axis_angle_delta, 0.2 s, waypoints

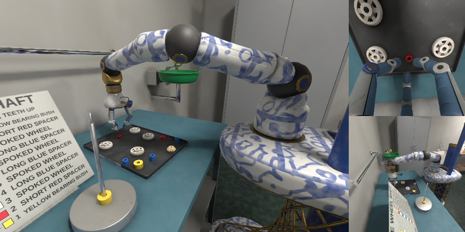R 645 129 57, -2 -1 -100, 66 76 -2, 27, tips 0 -22 147, 19 11 147, -19 11 146. Base. Camera 147 603 338, 42 -85 -34, -90 -44 1

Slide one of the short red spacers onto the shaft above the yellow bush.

position: 0.2 0.1 -1.1; rotation: 0.19 -0.97 0.14 0.5; gripper: 2.8; index: 0.0 0.0 0.0; middle: 0.0 0.1 0.0
base: 0.1 0.0 0.0
